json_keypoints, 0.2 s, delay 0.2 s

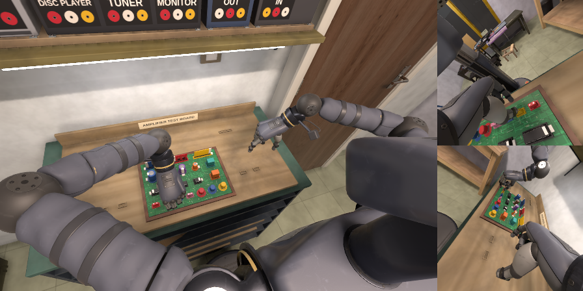R 442 -126 138, 0 0 -100, 17 99 0, 55, tips 15 -1 124, 15 94 125, 6 44 74, -10 40 66, -22 40 59. L 370 245 66, 0 0 -100, 100 6 0, 4, tips 15 -33 124, 16 -61 125, 7 -43 73, -10 -40 66, -22 -39 58. Camera 78 252 739, 55 -29 -78, -34 -93 11
{"right": {"points": [442.3, -126.1, 258.2, 435.9, -162.9, 138.2, 448.8, -89.2, 138.2], "thumb": [14.9, -0.7, 124.3], "index": [15.0, 94.3, 125.3], "middle": [5.8, 43.8, 74.4], "ring": [-9.9, 40.1, 65.9], "little": [-21.7, 39.6, 59.3]}, "left": {"points": [370.3, 245.2, 185.7, 382.3, 245.5, 65.7, 358.3, 244.1, 65.7], "thumb": [15.0, -32.9, 124.2], "index": [15.7, -60.6, 125.2], "middle": [6.7, -43.1, 72.8], "ring": [-9.9, -40.4, 66.2], "little": [-21.5, -38.7, 58.5]}}

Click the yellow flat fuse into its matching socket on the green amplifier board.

{"right": {"points": [443.0, -126.2, 257.8, 436.5, -163.3, 137.8, 449.5, -89.1, 137.9], "thumb": [14.8, -1.2, 124.4], "index": [15.0, 94.5, 125.2], "middle": [5.7, 43.9, 74.4], "ring": [-9.9, 40.1, 65.5], "little": [-21.8, 39.7, 58.8]}, "left": {"points": [370.9, 244.7, 164.3, 382.5, 245.0, 44.3, 358.6, 243.6, 44.4], "thumb": [14.7, -32.7, 124.3], "index": [14.9, -60.2, 125.1], "middle": [6.6, -43.1, 74.2], "ring": [-10.0, -40.3, 66.3], "little": [-21.5, -38.7, 59.5]}}
